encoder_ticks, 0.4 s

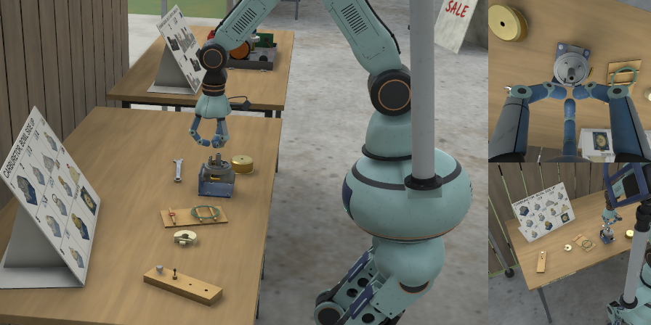R joints -1 21 113 -1 38 -72, 432 3 132, 0 -1 -100, 29 96 -1, 11, tips 0 -14 133, 12 7 132, -12 7 132. Torso joints 277. Base. Camera 198 1832 852, 7 -92 -38, -99 -10 4
2041,2288,3333,2038,2482,1230,11,0,-14,133,12,7,132,-12,7,132,277,0,0,2048

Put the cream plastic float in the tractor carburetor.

2043,2275,3327,2043,2501,1044,11,0,-14,133,12,7,132,-12,7,132,277,0,0,2048
